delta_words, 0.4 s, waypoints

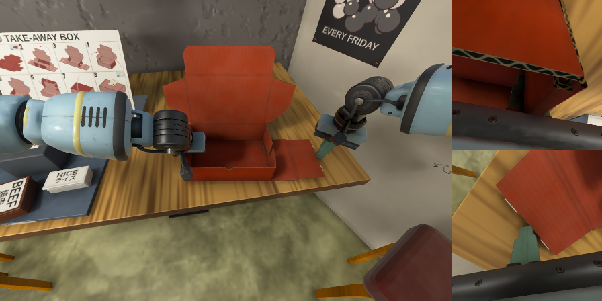R 294 435 352, -10 100 1, -90 -10 42, 0. L -112 433 368, -1 86 51, -100 -1 0, 9. Base. Head 0 50. Camera 456, 0 77 64, 100 0 0

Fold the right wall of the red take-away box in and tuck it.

R left 4 up 12 tipleft 13 L left 1 down 6 tipaway 1 close 9 B500500500
